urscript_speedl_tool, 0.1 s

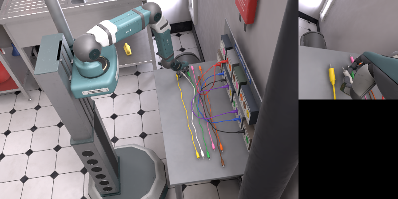R 42 1348 1300, 7 100 -2, 71 -3 71, 1, tips 18 34 106, 19 57 107, 6 44 63. Camera 1359, -10 76 64, 99 13 0

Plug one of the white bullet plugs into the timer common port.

speedl(in_tool([-0.014, -0.012, 0.000, -0.11, 0.49, 0.75]), a=5)
rq_move(255)
set_thumb([0.000, 0.000, 0.000])
set_index([0.000, 0.000, 0.000])
set_middle([0.000, 0.010, -0.005])
